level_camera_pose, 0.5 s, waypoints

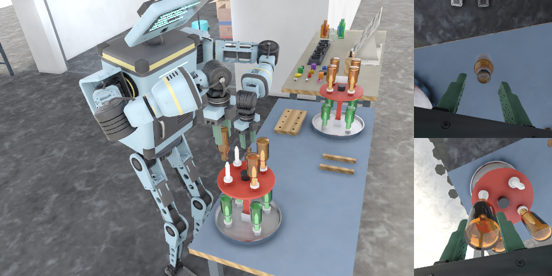R -13 592 916, 0 100 -1, 56 0 83, 41. L 87 848 1249, -1 100 0, 75 1 66, 50. Base. Camera 995, -6 54 84, 99 11 0
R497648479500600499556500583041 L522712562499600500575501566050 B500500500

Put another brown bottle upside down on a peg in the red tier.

R498655479501600500556500583032
